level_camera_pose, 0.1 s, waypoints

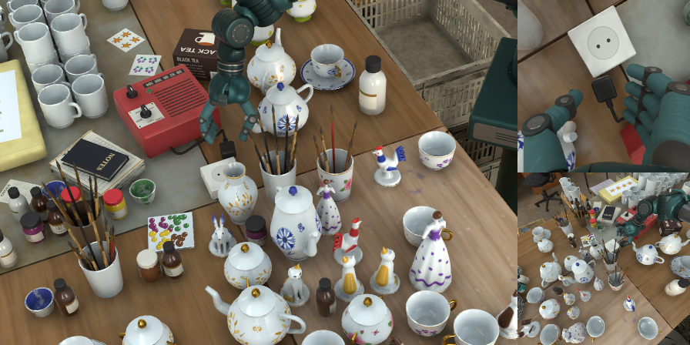R -179 1364 1424, -13 93 -34, -99 -10 13, 53, tips 0 -36 144, 35 34 146, 12 34 146, -12 34 146, -35 34 146. Camera 2201, -6 72 69, 100 8 0
R455841606487593466401490513053t500500500i500500500m500500500r500500500l500500500

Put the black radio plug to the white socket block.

R455848605488594467401490508052t500499500
